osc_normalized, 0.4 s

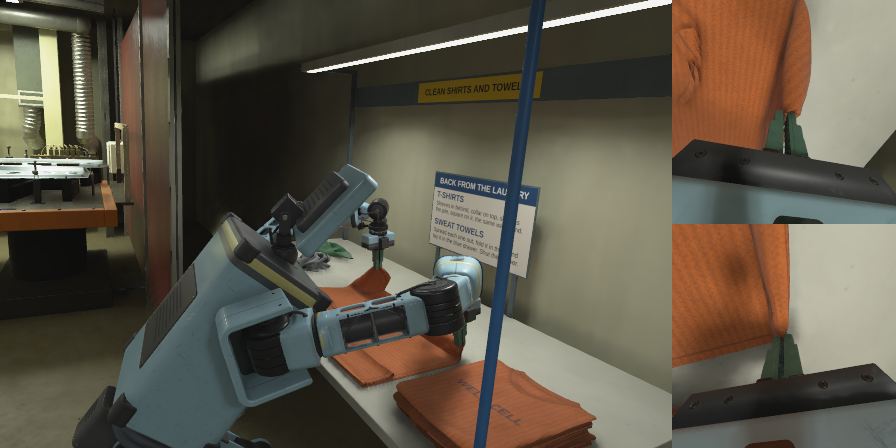R 641 -91 859, 15 4 -99, 97 20 16, 4. L 588 363 938, 7 2 -100, 98 20 7, 4. Base. Camera -84 -1088 1404, 32 93 -20, 95 -32 6

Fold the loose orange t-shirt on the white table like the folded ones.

[-0.019, -0.004, 0.007, 0.005, -0.031, -0.001, 0.97, -0.070, -0.009, 0.024, -0.003, -0.020, 0.000, 0.88, 0.000, 0.000, 0.000]
